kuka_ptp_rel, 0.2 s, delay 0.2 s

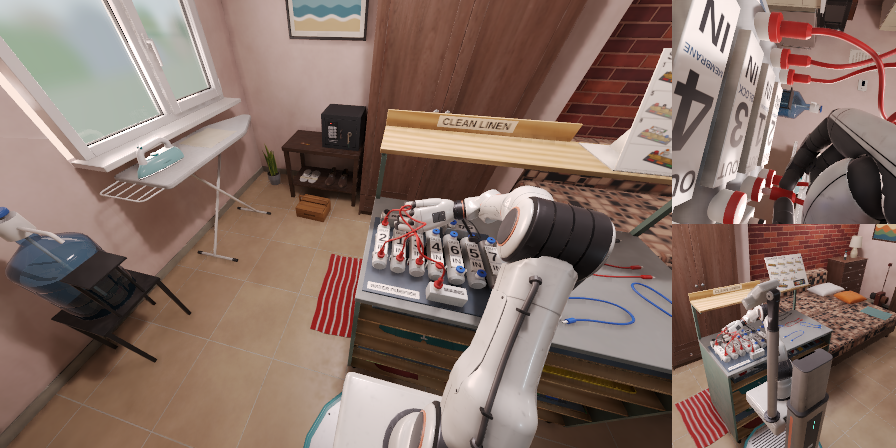R joints 15 39 86 32 104 134, 703 85 962, 59 61 -52, -70 72 4, 0, tips 23 52 154, 26 80 157, 9 64 89, -14 61 79, -31 59 72. Torso joints 470. Base. Head 14 43. Camera 22 176 1541, 71 17 -69, 23 -97 0

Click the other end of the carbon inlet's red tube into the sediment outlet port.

GRIP(0.3)
SET_thumb({thumb_x -0.1, thumb_y 0.0, thumb_z 1.1})
